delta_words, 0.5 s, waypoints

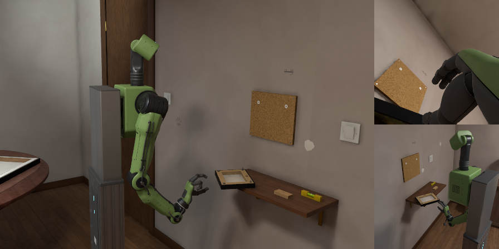R 102 626 1699, 91 -21 35, -20 -98 -7, 52, tips 15 14 124, 24 80 126, 6 80 126, -10 40 66. Base. Camera 1517, 0 19 98, 100 -2 0

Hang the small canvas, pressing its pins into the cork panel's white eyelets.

R right 42 away 26 tipaway 0 open 1t500500500i500500500m500500500r500500499
